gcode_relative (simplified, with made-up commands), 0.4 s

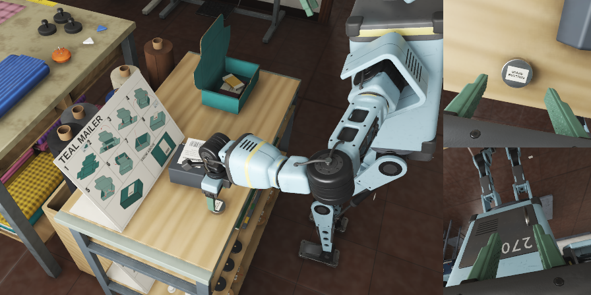R 290 -94 1197, -55 3 -84, -7 -100 1, 43. L 373 534 899, -1 0 -100, -1 -100 0, 77. Base. Camera 100 1165 1895, 25 -61 -75, -93 -38 0

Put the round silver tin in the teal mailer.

T2 G91 G1 X1.6 Y-0.7 Z-35.2
